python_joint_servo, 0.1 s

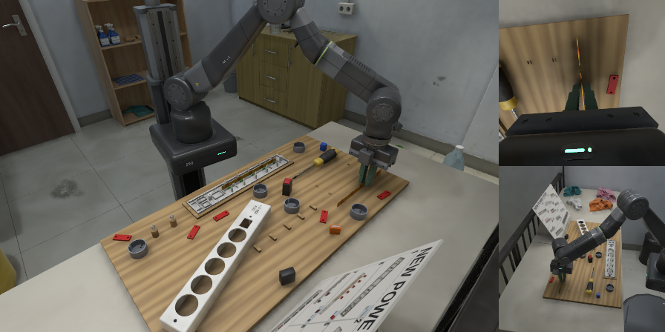R joints -34 58 61 0 61 -65, 617 301 35, 0 0 -100, 99 17 0, 10. Torso joints 424. Base. Camera 1012 -306 556, -71 41 -58, 52 86 -3
arm.servo_j([-0.599, 1.006, 1.067, -0.003, 1.067, -1.139])
arm.gripper.move(0.010)
torso.move(0.424)
base.move(0.000, 0.000, 0.000)

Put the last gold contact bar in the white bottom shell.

arm.servo_j([-0.600, 1.005, 1.068, -0.003, 1.067, -1.138])
arm.gripper.move(0.003)
